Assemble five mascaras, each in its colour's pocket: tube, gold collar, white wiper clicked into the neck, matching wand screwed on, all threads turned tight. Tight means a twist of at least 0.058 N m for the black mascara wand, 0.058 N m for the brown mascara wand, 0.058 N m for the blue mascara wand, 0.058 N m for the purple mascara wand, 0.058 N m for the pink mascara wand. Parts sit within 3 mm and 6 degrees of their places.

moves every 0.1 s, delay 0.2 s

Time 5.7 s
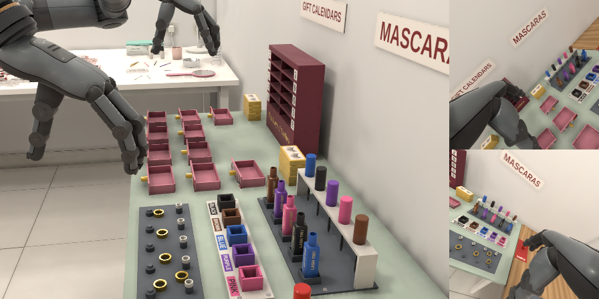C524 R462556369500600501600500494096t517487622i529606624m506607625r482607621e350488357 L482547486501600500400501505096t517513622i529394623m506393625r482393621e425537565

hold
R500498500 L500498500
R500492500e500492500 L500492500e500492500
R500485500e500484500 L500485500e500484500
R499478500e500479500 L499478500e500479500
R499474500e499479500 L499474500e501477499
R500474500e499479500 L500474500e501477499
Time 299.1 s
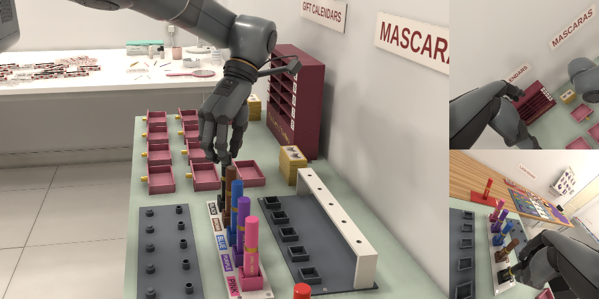C524 R503588441499600500440499420015t517531624i525562625m506562625r487540567e464507399 L496518510501600500401501488096t517513622i529394623m506393625r482393621e426507579

Rt500504499i500496499m500499499
Rt501511497i500494498m500498498r500500498
Rt501514496m500498498r500500497
R500500500500501500500i499493498m500496499
R500501499500509500500t502511497m500496498r500500497
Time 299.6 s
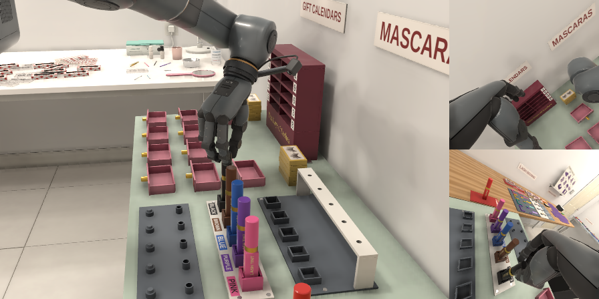C524 R503588441499600500440499420012t516532624i525560625m506560624r487540566e464507399 L496518510501600500401501488096t517513622i529394623m506393625r482393621e426507579

R500501499500521500500m500495498r500500497
R500501499500535500500t502511497r500500497e501504502
R500501499500547500500t502512497i499492497r500500497
R500501499500553500500t502513496m500494498r500500497
R500501499500554500500t502514496i499491497e496503481
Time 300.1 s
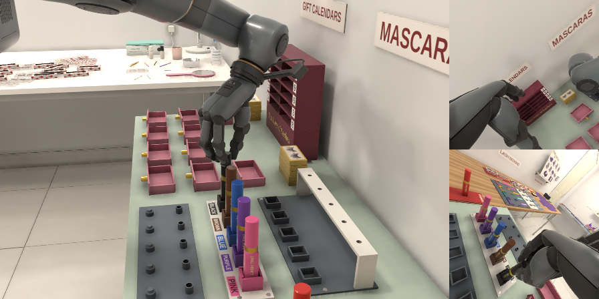C524 R503588441499600500414499449011t516533624i525560625m506560624r487541561e464509399 L496518510501600500401501488096t517513622i529394623m506393625r482393621e426507579

R500501499500554500500r500501498
R499501499500555500500r500501498e489497465
R499501499500555500500
R499501499500554500500e481492458
R499501499500555500500r500501499
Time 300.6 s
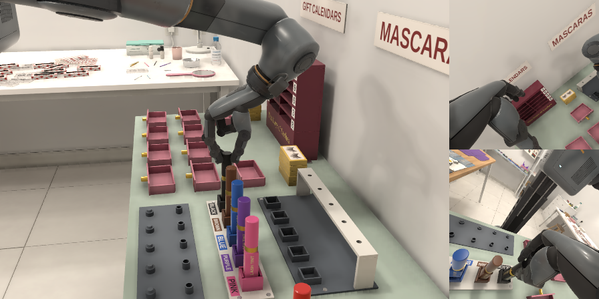C524 R503588441499600499411500546010t516533624i525560625m506559624r487541557e459509383 L496518510501600500401501488096t517513622i529394623m506393625r482393621e426507579

R499501500500554500500e475483461 Le501500500
R499501500501552500500
R499502500500551499500e477475474
R499501500500543499500
R499501501501531500500
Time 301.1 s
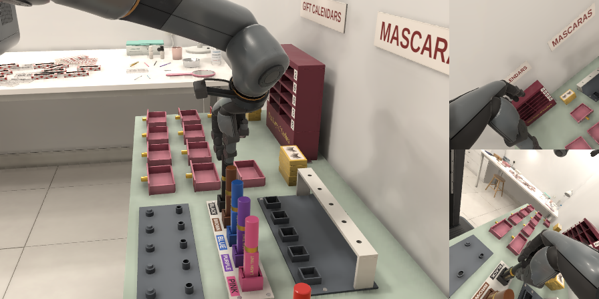C524 R503589441498600499491501600010t516533624i525560625m506559624r486542556e446499365 L496518510501600500401501488096t517513622i529394623m506393625r482393621e426507579

R499501501501523500500e496478500
R500501500501521500500
R500501500500521500500e496491498
R498501501500521500500
R498501501500522500500
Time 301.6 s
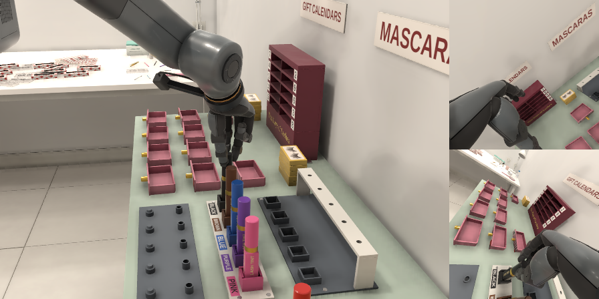C524 R503589440498600499544501590010t516533624i525559625m506559625r486542556e443490364 L496518510501600500401501488096t517513622i529394623m506393625r482393621e426506579

R499501500500525500500
R500501500500526500500t504515495
R500501500499528500500
R501501500499539500500
R501501501499549499500
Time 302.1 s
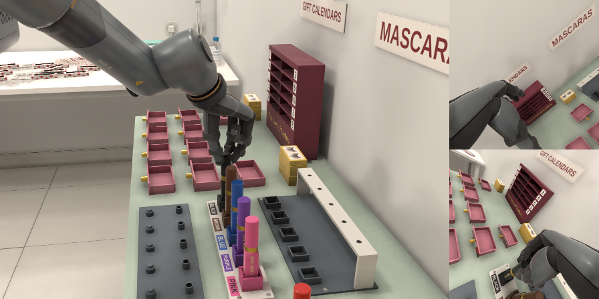C524 R502589441498600500578502562010t517533624i525560625m506559624r486542556e439500358 L496518510501600500401501488096t517513622i529394623m506393625r482393621e426507579

R501501500499554499500e519521518
R501501500499556500500
R501501500498555500500t502514496
R501501501498553500500e526521536
R500501500498546500500
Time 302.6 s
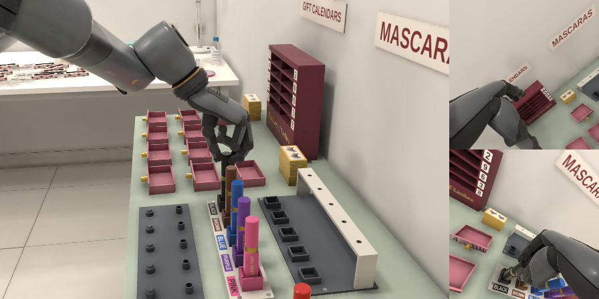C524 R503589441499600501597502474010t517533623i525560625m506559624r486542556e448512367 L496518510501600500401501488096t517513622i529394623m506393625r482393621e426506579

R500501500498536501500
R499501499499520501500
hold
hold
hold
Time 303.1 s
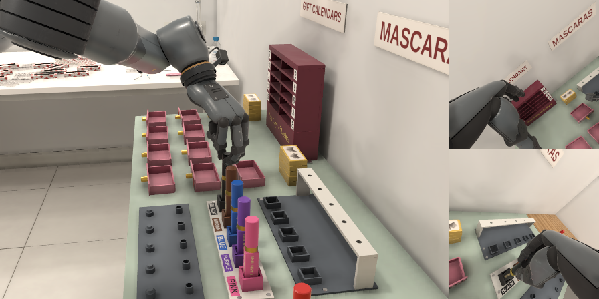C524 R503589442499600500563501422010t517533624i525560625m506559624r486542556e454518378 L496518510501600500401501488096t517513622i529394623m506393625r482393621e426506579

hold
R500500501499503500500t502510497i500494498m500496498
R500500501499505500500t500503499i500498499m500499499
R500500500t500499500i500501500m500501500
R500500499500498500500t500499500i500501500m500501500
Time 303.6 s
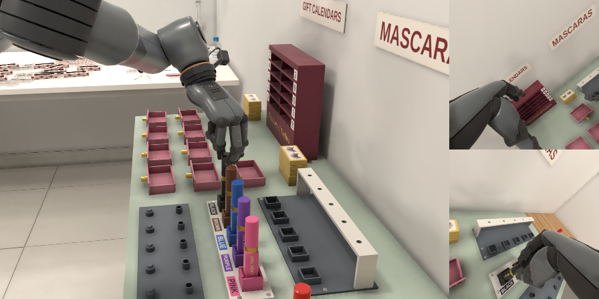C524 R503588442499600499561500421011t517532624i525560625m506559624r486542556e455519379 L496518510501600500401501488096t517513622i529394623m506393625r482393621e426506579

R500499499500489500500t500498500i500502500m500502500
R500500500501480500500t500498500i500503500m500503500e494489486
R500500500501467500500t500496500i501506500m500505500r500499502
R500499500501455500500t500497500i500504500r500499505
R498499500500450500500t500499500r500498506e478480468
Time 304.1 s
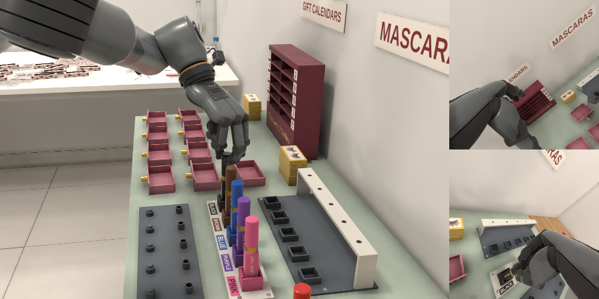C524 R503589442499600499576500435017t516529624i525563625m506562624r486542556e452515373 L496518510501600500401501488096t517513622i529394623m506393625r482393621e426506579

R498499499501449500500r500498506
R499499499501449500500r500499505
R499500499501450500500r500500504
R500500500501451500500e487478488
R500500500502453500500
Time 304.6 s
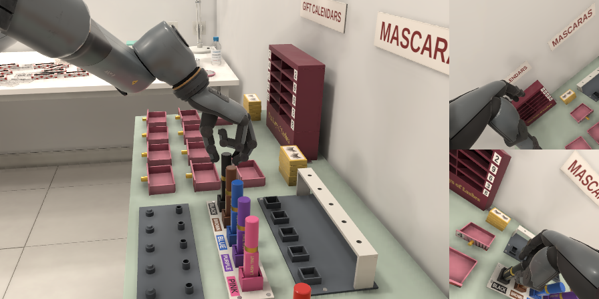C524 R502589441499600498598501522022t516527624i525566625m506566624r487540565e440505359 L496518510501600500401501488096t517513622i529394623m506393625r482393621e426506579

R501499499502462500500
R501498499501474500500
R501499500501480500500
R500500500501480500500
R501500499500481500500
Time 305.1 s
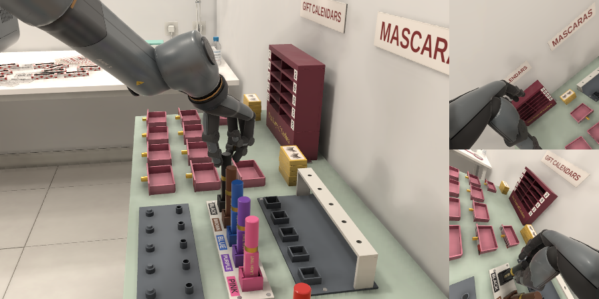C524 R502589441499600499561501579022t516527624i525566625m506566624r487540566e441493361 L496518510501600500401501488096t517513622i529394623m506393625r482393621e426506579

R501499499499480500500
R499500500499477500500
R498500500500475500500
R499500499500475500500
R500500500499469500500
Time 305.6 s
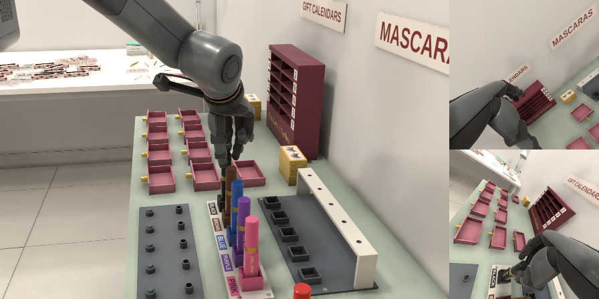C524 R503589441499600499526501597022t516527624i525566625m506566624r487540566e445493364 L496518510501600500401501488096t517513622i529394623m506393625r482393621e426506579

R500500500499459500500
R500500500500452501500e523521526
R501500500500449501500
R501500501500449500500
R500501500499449500500e522512541
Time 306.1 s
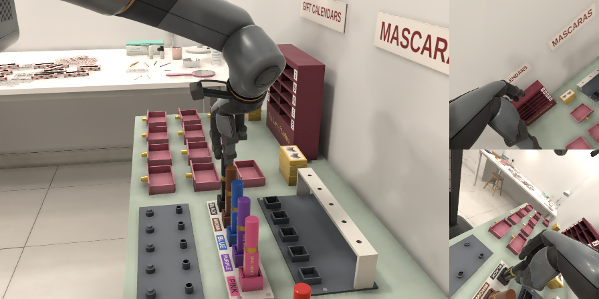C524 R502589441499600499456500590022t516527624i525566625m506566624r487540566e453504374 L496518510501600500401501488096t517513622i529394623m506393625r482393621e426506579

R501500499499449500500
R502499500499449499500e516505540
R501500500499449499500
R501500499499449499500
R502500499499449499500e505497522
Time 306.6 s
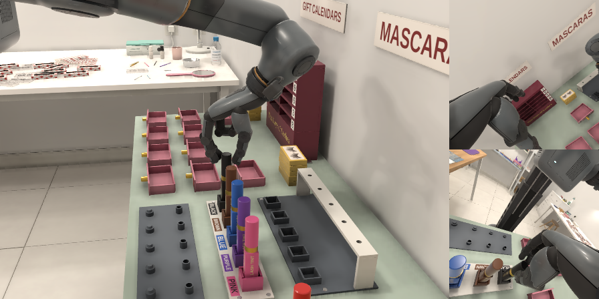C524 R502588441499600500401499516022t516527624i525566625m506566624r487540566e462509393 L496518510501600500401501488096t517513622i529394623m506393625r482393621e426506579

R502500500499449499500
R501500500499452499500
R501500500499459499500e501493503
R501499500499471499500
R500500500500487500500
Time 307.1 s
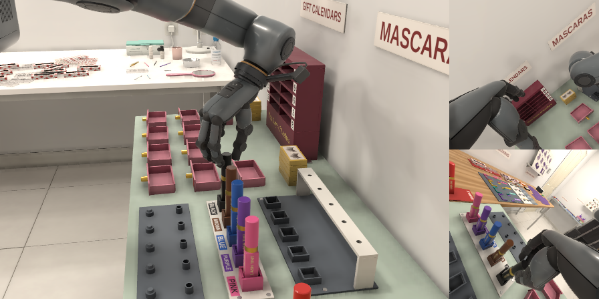C524 R503588441499600500426499432022t516527624i525566625m506566624r487540566e464507400 L496518510501600500401501488096t517513622i529394623m506393625r482393621e426507579

R500500500500497500500
hold
hold
Rt500506500i499493499m500495500
hold
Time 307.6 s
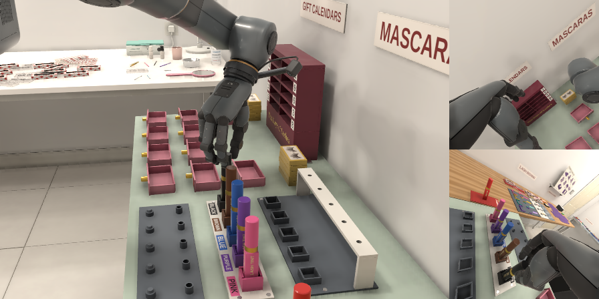C524 R503588441499600499440499420022t516527624i525566625m506566624r487540566e464506400 L496518510501600500401501488096t517513622i529394623m506393625r482393621e426507579

Rt500506500i499494500m500495500
Rt501500500i500499500m500495500
Rt501505498i500498499m500498499
Rt502513496i500494498m500496498r500500498
Rt502520493i499492497m500494496r500500497
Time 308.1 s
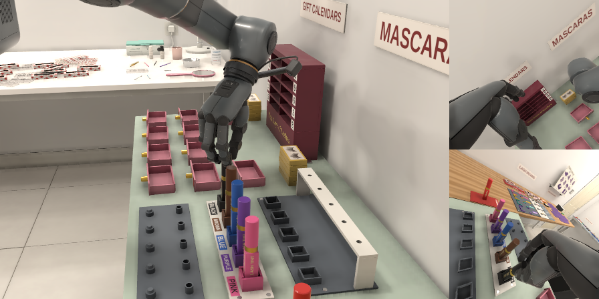C524 R503588441499600499440499420013t517531624i525561625m506560625r487540566e464506400 L496518510501600500401501488096t517513622i529394623m506393625r482393621e426507579

Rm500493497
R500500500500506500500i499490497m500492497r500500497
R500501500500517500500r500500497
R500501500500530500500t501518494m500492496e499504500
R500501499500542499500m500492496r500500497
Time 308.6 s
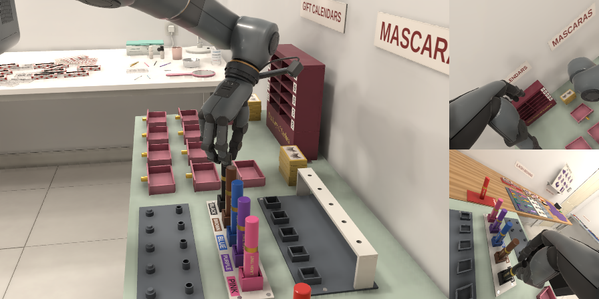C524 R503588441499600499431499427010t517534623i525560625m506560624r487540562e464507400 L496518510501600500401501488096t517513622i529394623m506393625r482393621e426507579

R500501499500548499500t502519493i499489496m500491496e499504492
R499501499500550500500r500501497
R499500499500551500500i499490496
R500500499500551500500e491499470
R500501499501551500500r500501499
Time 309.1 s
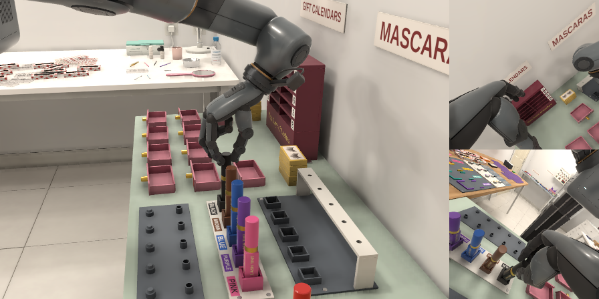C524 R503589441500600498400500506010t516534623i525560624m506560624r487541558e463509394 L496518510501600500401501488096t517513622i529394623m506393625r482393621e426507579

R499501500501551500500e485491462
R499500500500551500500
R499501500500550499500
R499501499500550499500e476483463 Le500501500
R498501499501551499500
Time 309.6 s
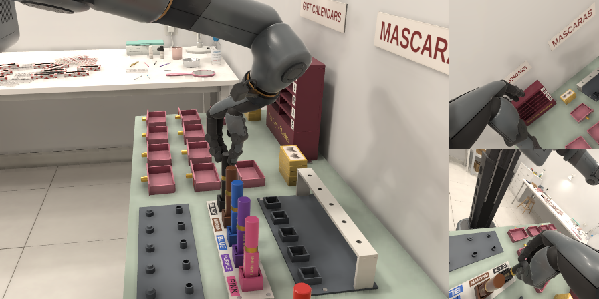C524 R503589441499600498447501585010t516534623i525560624m506560624r487542557e454505375 L496518510501600500401501488096t517513622i529394623m506393625r482393621e426506579

R499501500501546499500e480477477
R499501501501537500500
R499501501500532500500
R500501501500529500500
R499501501501524500500
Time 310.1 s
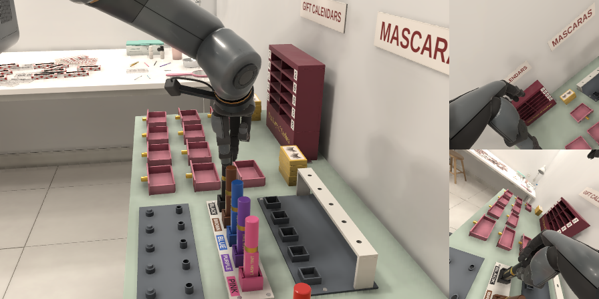C524 R503589441499600499523502597010t516534623i525560624m506560624r487542557e445494364 L496518510501600500401501488096t517513622i529394623m506393625r482393621e426507579

R498501501501519500500e498489501
R498501501500518500500e493507491
R499501501500518500500
R500500499500518500500e488527483
R501501499499524500500
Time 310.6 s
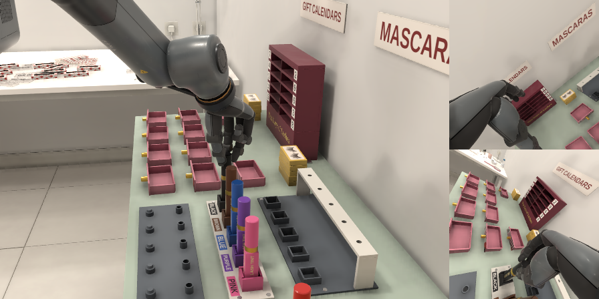C524 R502589441499600499558501581010t516534623i525560624m506560624r487542557e442492362 L496518510501600500401501488096t517513622i529394623m506393625r482393621e426507579

R501501499499535500500
R501500500499543499500
R501500501499548499500e508522507
R501500501500548499500
R501500501500544499500
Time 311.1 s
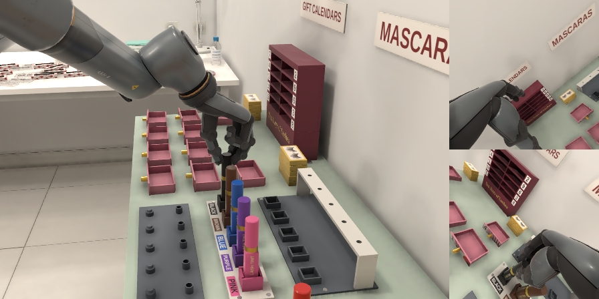C524 R503589441499600499596502528010t516534623i525560624m506560624r487542557e440506359 L496518510501600500401501488096t517513622i529394623m506393625r482393621e426507579

R501500500499538500500e519514521
R501500500499529500500
R500500500499520500500t506519494r500501499
R500500500499510500500
hold
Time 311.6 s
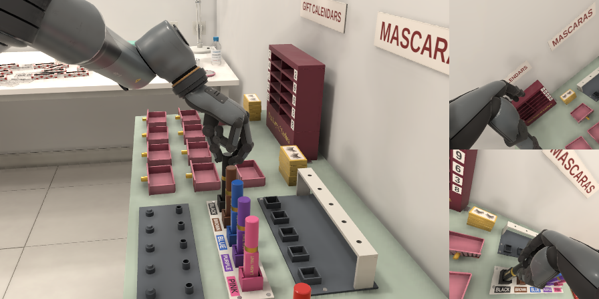C524 R503589442500600500594500467010t513534623i525559624m506561624r487542557e448513367 L496518510501600500401501488096t517513622i529394623m506393625r482393621e426507579

hold
Rt505513496i500495498m500493497
Rt501503499i500499499m500498499
Rt500499500i500501500m500501500
Rt500499500i500502500m500501500
Rt500499500i500502500m500502500
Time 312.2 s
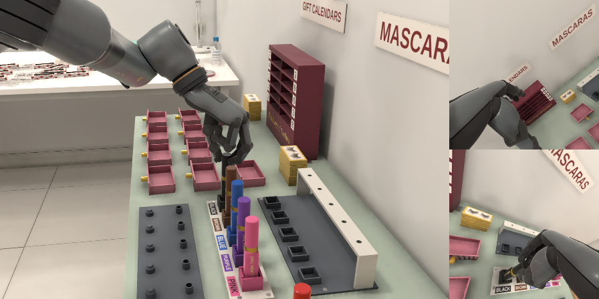C524 R503589442500600499594500465012t513532623i525559624m506562624r486543556e448513368 L496518510501600500401501488096t517513622i529394623m506393625r482393621e426507579

Rt500498500i500503500m500502500
Rt501493500i501508501m500507500r500499503
Rt503493500i501508501m500507500r500499505
Rt503495500m500504500r500499505
Rr500499505
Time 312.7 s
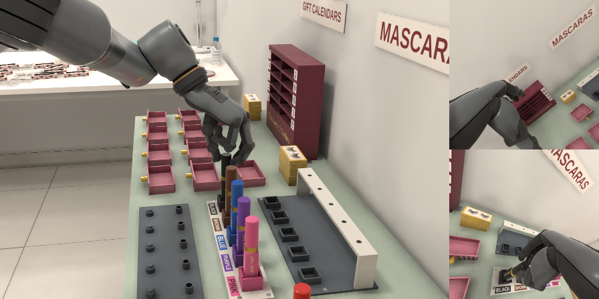C524 R503589442500600499594500465025t514526623i525567624m506568624r487542559e448513368 L496518510501600500401501488096t517513622i529394623m506393625r482393621e426507579

Rr500499505
R500499500t501500500r500499504
R500495500500499500500r500499503
R500484499500494500500
R499473498500489500500
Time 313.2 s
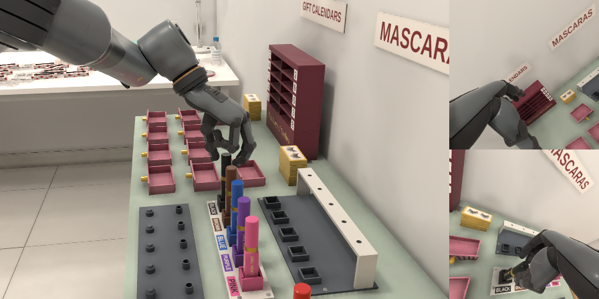C524 R503588442500600499594500465029t517524623i526569625m506569624r487540566e448513368 L496518510501600500401501488096t517513622i529394623m506393625r482393621e426507579

R499462497500487500500e489474485
R498457494500487500500e485469485
R497455490500486500500
R496457485500487500500
R494461478500487500500
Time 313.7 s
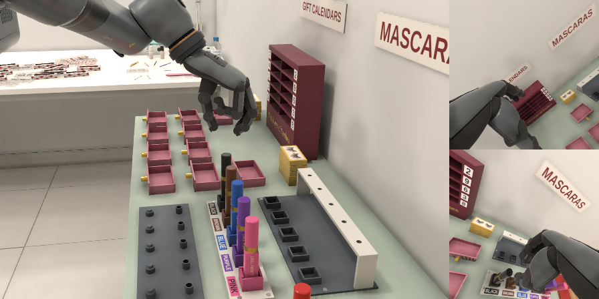C524 R502569439500600499599500488029t517524623i526569625m506569624r487540566e440500359 L496518510501600500401501488096t517513622i529394623m506393625r482393621e426507579

R492469470500487501500
R490483463500487501500
R490497459500487500500
R490510461500487500500
R492518467500487500500
